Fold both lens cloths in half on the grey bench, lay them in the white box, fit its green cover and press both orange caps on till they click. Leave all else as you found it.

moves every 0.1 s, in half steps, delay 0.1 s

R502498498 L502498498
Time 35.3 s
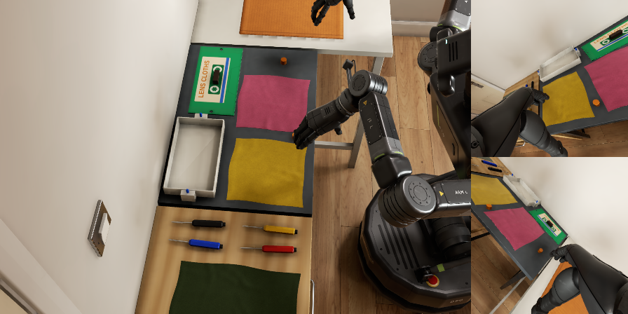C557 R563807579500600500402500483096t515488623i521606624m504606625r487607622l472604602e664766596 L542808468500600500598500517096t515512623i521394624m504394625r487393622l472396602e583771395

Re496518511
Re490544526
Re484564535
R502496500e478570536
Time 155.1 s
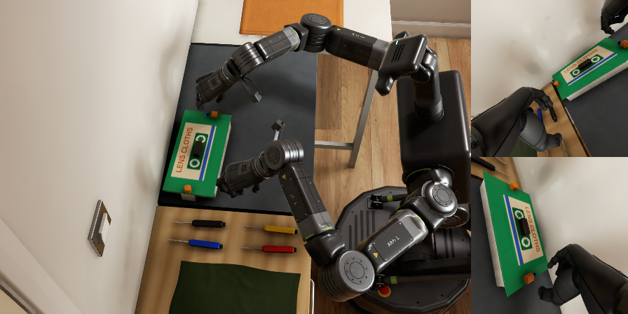C557 R466822508485594530410500456026t515518625i515574626m506543574r490541566l478539560e546801559 L490814430499600500600501491056t515489624i524418625m506418625r490460566l479461560e548784358

R510502498516466512500t500507499i500495499m500500499r500500499l500500499 L502498500
R510502500514468514500t500501500i500501500m500500501r499500500l499500500
R510502500514468514500l500500501
R511504502514466514500m500500501l500500501
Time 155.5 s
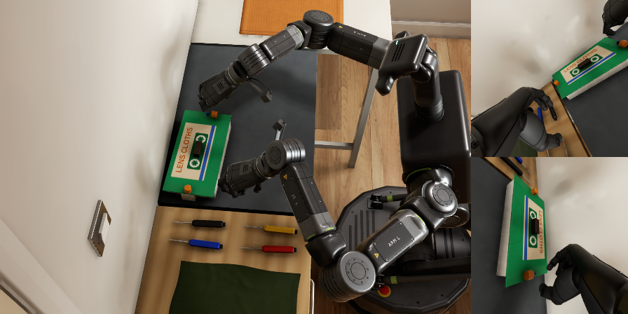C557 R467823508468587536424500434017t515524624i516568625m506544573r490540565l479539559e548802563 L491813430500600500600500490056t515489624i524418625m506418625r490460566l479461560e548784357

R510502500513466516500
R512504502513468516500
R512502502511468516500
R511502502511468516500
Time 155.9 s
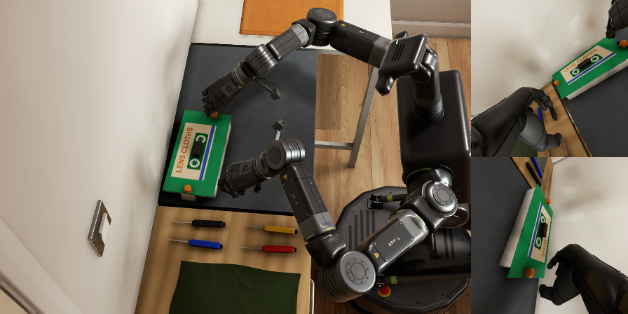C557 R468824508453580536440500420021t515522624i516572625m506544574r490540566l478539560e552805569 L491813430500600500600500490056t515489624i524418625m506418625r490460566l479461560e548784357

R509504503509466519500e525512530
R509504503509466519500
R509502503507468519500
R511504502505470517500
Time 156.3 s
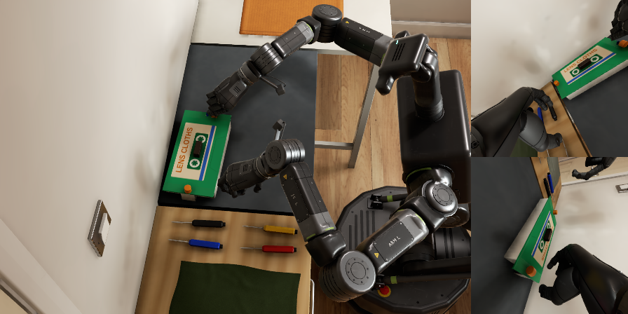C557 R469824508434570527462500407021t515522624i516572625m506544574r490540566l478539560e557807575 L491813430500600500600500490056t515489624i524418625m506418625r490460566l479461560e548784357

R507502503502478514500
R505500503501486508500
R504498499501492504500
hold
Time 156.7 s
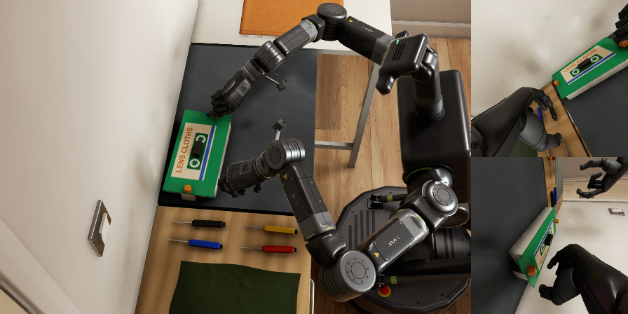C557 R470825508424562517478500403021t515522624i516572625m506544574r490540566l478539560e561810579 L491813430500600500600500490056t515489624i524418625m506418625r490460566l479461560e548784357

R502498500
hold
hold
R502504500
R502510500
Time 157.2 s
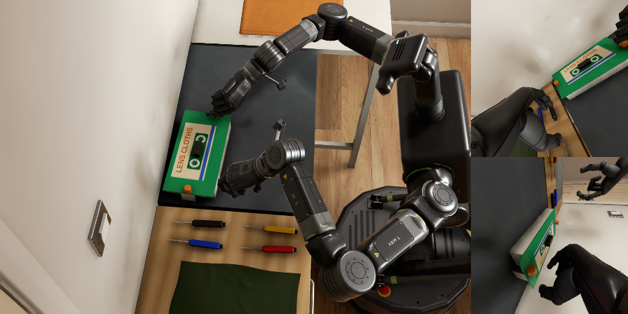C557 R470825508423562516479500402021t515522624i516572625m506544574r490540566l478539560e561810580 L491813430500600500600500490056t515489624i524418625m506418625r490460566l479461560e548784357

R502522500
R502530500502502500500
R502536498
R502530498t500503500i499498500
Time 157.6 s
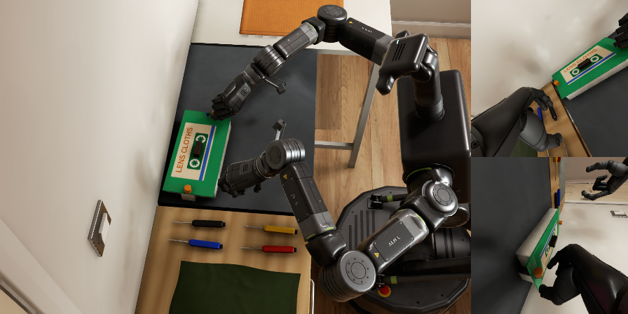C557 R470830508423562517478500402021t515522624i516572625m506544574r490540566l478539560e562812580 L491813430500600500600500490056t515489624i524418625m506418625r490460566l479461560e548784357

R502522500t500506500i499495500
R504510499
Rt500505500i500495500
R502498500t500504500i501494500
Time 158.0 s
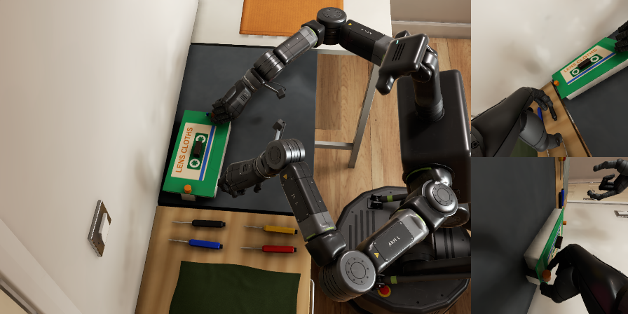C557 R470834507423562517478500402014t515527624i515568625m506544574r490540566l478539560e562814579 L491813430500600500600500490056t515489624i524418625m506418625r490460566l479461560e548784357

Rt500504500
Rt500504500i501494500
Rt500504500i500495500
Rt500499500
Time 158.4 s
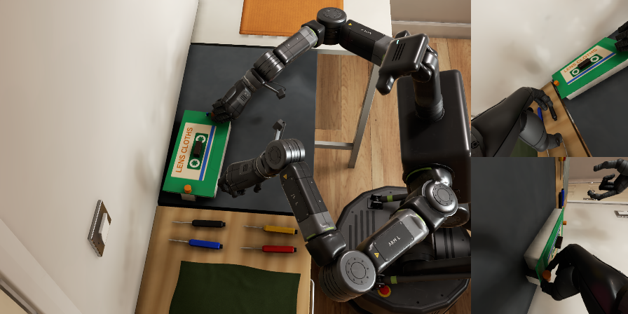C557 R470834507423562517478501402007t515531625i516562626m506544574r490540566l478539560e562814579 L491813430500600500600500490056t515489624i524418625m506418625r490460566l479461560e548784357

Rt500504499i500496499
Rt500509497i501492497m500500497r500500497l501500497
Rt501510497
Rt501511497i502491497m500500497
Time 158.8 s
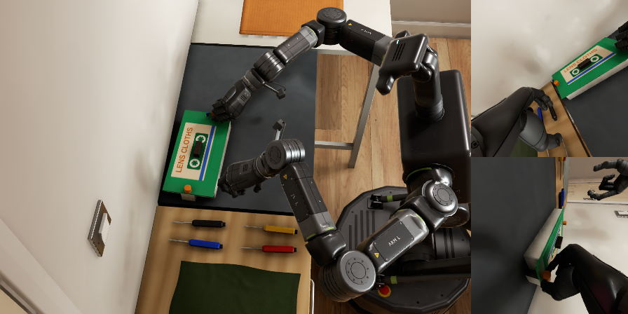C557 R470834507423562517478501402006t515531624i516560625m506544573r490540564l479539558e562814579 L491813430500600500600500490056t515489624i524418625m506418625r490460566l479461560e548784357

Rm500500497r500500497l501500497
Rt500509498m500500497
Ri501491497m500500497r500500497
R502494500500502500500m500500497r500501497l500500498
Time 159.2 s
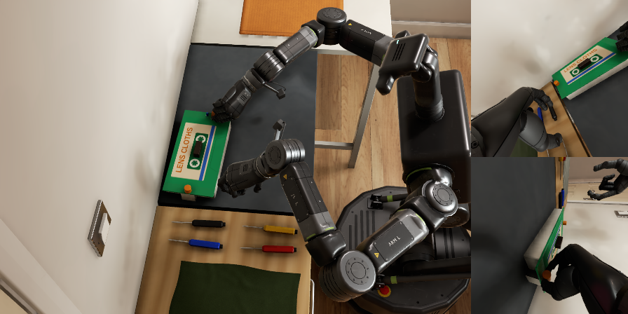C557 R470834507423562517478501402005t515532624i516561625m506544570r490540561l479539555e562814579 L491813430500600500600500490056t515489624i524418625m506418625r490460566l479461560e548784357

R502486500497504496500
R500474500496510490500t501509498m500500497r500501497l500501498
R498464500495516483500
R498464498492520477500m500500497r500501498l500501498
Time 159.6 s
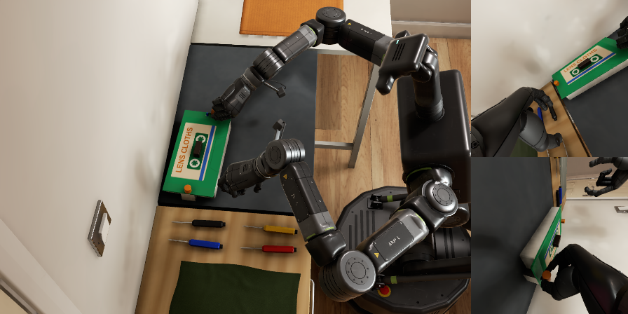C557 R470831508427565520474500404006t515531624i516560625m506544566r490540558l479540553e561813579 L491813430500600500600500490056t515489624i524418625m506418625r490460566l479461560e548784357

R496472499490522473500
R494484499489524471500e473474472
R494490501487524472500m500501499r500502499l500501499e475476472
R494494501487526472500
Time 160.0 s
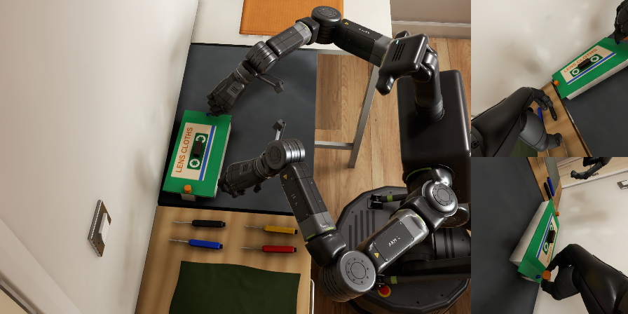C557 R469828508444579525459500409006t515531624i516560625m506544564r490541557l478541551e556808574 L491813430500600500600500490056t515489624i524418625m506418625r490460566l479461560e548784357

R494494501486524474500
R492494501484524474500
R492496503484524474500
R493496505482526477500
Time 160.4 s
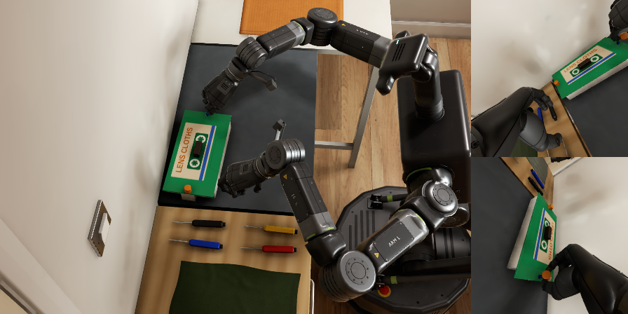C557 R468827508465591523444500417006t515531624i516560625m507545563r490543556l478541551e552805569 L491813430500600500600500490056t515489624i524418625m506418625r490460566l479461560e548784357

R493494505482526477500
R493494505480524477500
R494496503478524477500
R495498505478524479500
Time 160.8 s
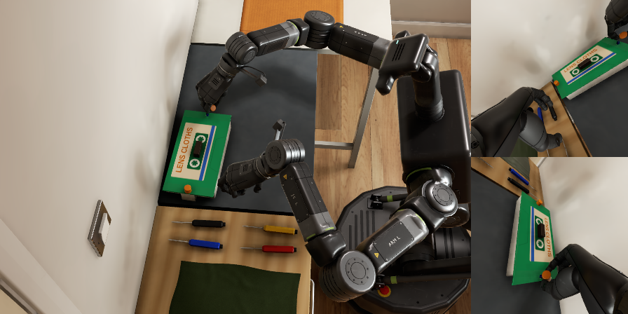C557 R467827508484598515430500428006t515531624i516560625m507545563r490543556l478541551e549803564 L491813430500600500600500490056t515489624i524418625m506418625r490460566l479461560e548784357

R493498505476526480500
R493496507477524482500
R495498507475524482500
R495496507475524484500t502510497i501492498
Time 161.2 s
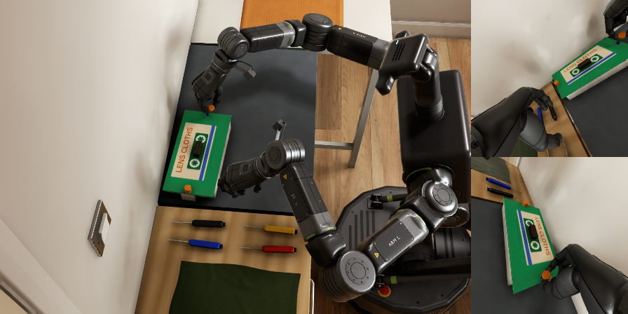C557 R466827509500600500419500441006t515531624i516560625m507545563r490543556l478541551e548804562 L491813430500600500600500490056t515489624i524418625m506418625r490460566l479461560e548784357

R495498507473526484500
R497498507473526486500
R497500507473524486500e505508507
R497498507472524488500
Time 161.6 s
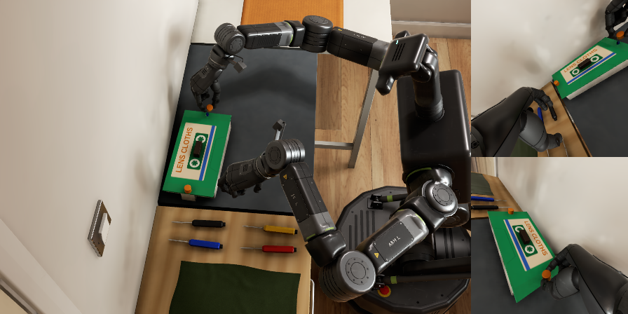C557 R465827509509598483411500455006t516533624i516561626m507545563r490543556l478541551e548806562 L491813430500600500600500490056t515489624i524418625m506418625r490460566l479461560e548784357

R497498509470524489500
R497500509470526491500
R497500509470526491500
R499500506470524493500
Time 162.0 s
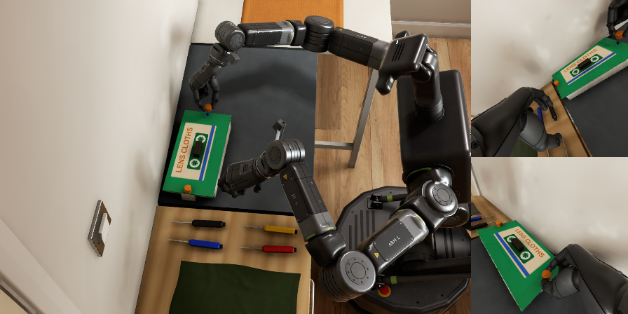C557 R464827510512592462404500471006t516533624i516561626m507545563r490543556l478541551e550809565 L491813430500600500600500490056t515489624i524418625m506418625r490460566l479461560e548784357

R499500506471522495500
R501500504475520496500t500508498i501490497
R501498504483514497500
R502498502489508498500
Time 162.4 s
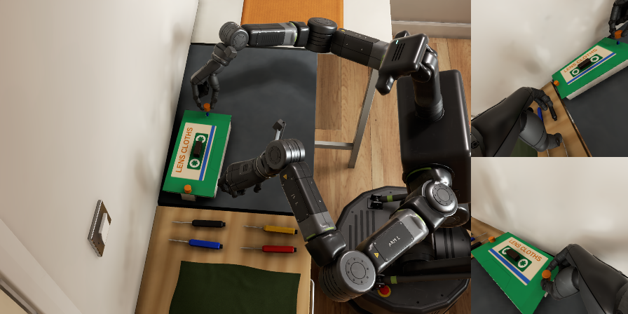C557 R463827510508582443401500486006t516533624i516561626m507545563r490543556l478541551e553814569 L491813430500600500600500490056t515489624i524418625m506418625r490460566l479461560e548784357

hold
R502498500
hold
hold
R502508500
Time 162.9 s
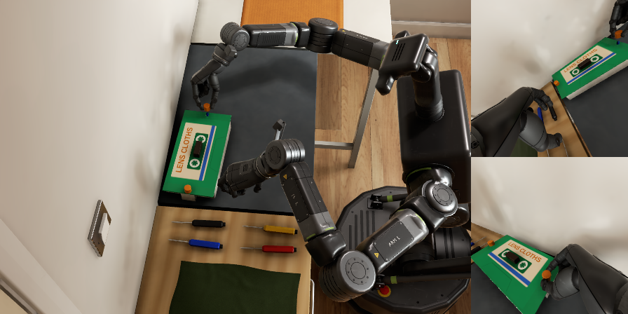C557 R463827510507579439401501490006t516532624i515561626m507545563r490543556l478541551e554815570 L491813430500600500600500490056t515489624i524418625m506418625r490460566l479461560e548784357

R502518498
R502522498
R502520500
R502518500
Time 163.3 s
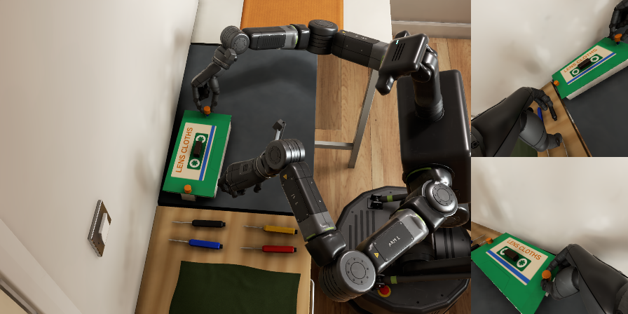C557 R463831510507579439401501490006t516532624i515561626m507545563r490543556l478541551e554817570 L491813430500600500600500490056t515489624i524418625m506418625r490460566l479461560e548784357

R502516500
R502512500
R502506500
hold
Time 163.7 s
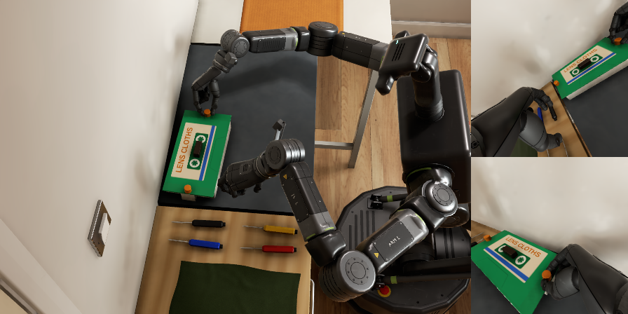C557 R463834510507579439401500490006t516532624i515561626m507545563r490543556l478541551e554819570 L491813430500600500600500490056t515489624i524418625m506418625r490460566l479461560e548784357

hold
Rt500504499i501495499
Rt499500500i500500501
Rt500499500i500501500
Rt500498500i499502500
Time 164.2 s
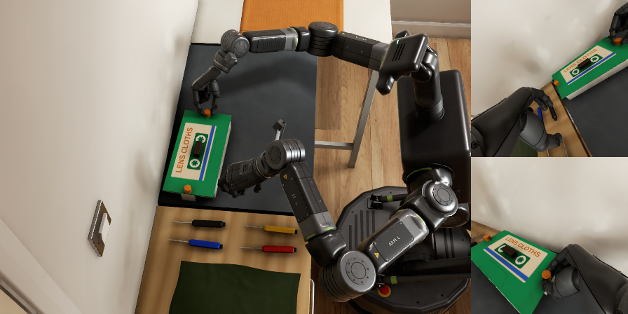C557 R463834510506579439401500490007t516531624i516561626m507545563r490543556l478541551e554819570 L491813430500600500600500490056t515489624i524418625m506418625r490460566l479461560e548784357

Rt500498500i499503499
Rt500497500i499503500
R502494500502500502500t500492500i500510500m500498503r500499504l500499503
R502486500506500501500t499491500i499510500m500498505
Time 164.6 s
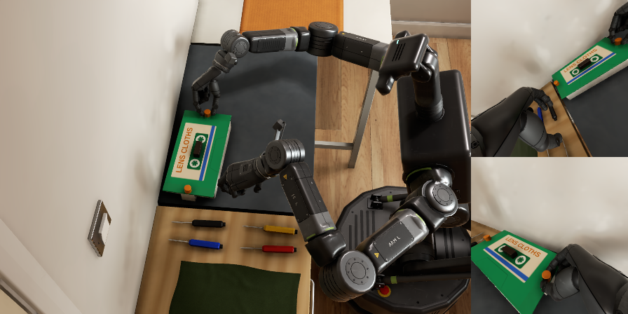C557 R463834510507579439401500490009t516529624i515563625m507545563r490543556l478541551e554819570 L491813430500600500600500490056t515489624i524418625m506418625r490460566l479461560e548784357

R502472500514500502500t499494500i500509500m500499507r500498507l501498506
R502462498523502504500t499500500i500501500m500500506l501499503
R501466494527504506500t500502500i500497500m500501506r499500503
R497474494530508507500r500500502l500500502e486458490
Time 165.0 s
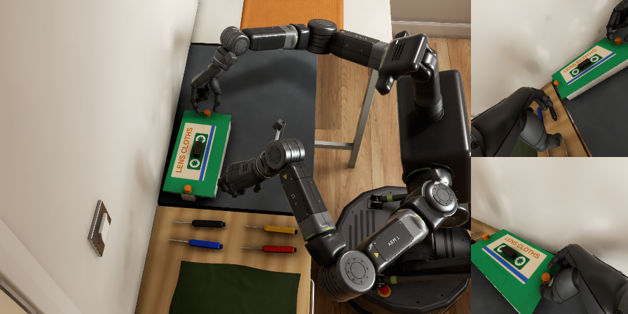C557 R463830510505584446400500490021t515522624i515573625m507543570r490541562l479539556e553815569 L491813430500600500600500490056t515489624i524418625m506418625r490460566l479461560e548784357

R495484495532510507500r500500502l500500503
R493488495532512507500t500501500i500499500l500500502
R495490493532512507500m500500501r500500502l500500502
R493490495534514507500r500499501
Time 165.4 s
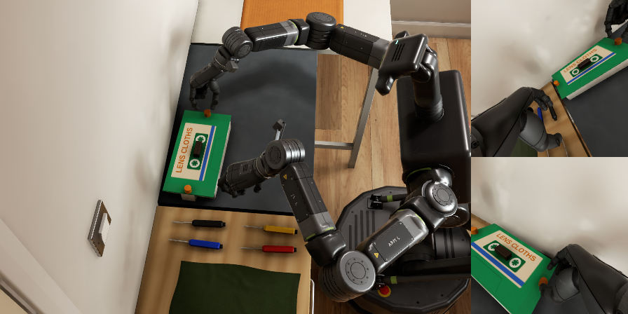C557 R461827510498594465400497496018t515524624i515570625m507544573r490541565l478539558e551807567 L491813430500600500600500490056t515489624i524418625m506418625r490460566l479461560e548784357

R493490495534514507500
R493492495534514507500
R493496495529514505500l501500500
R493498497525512504500
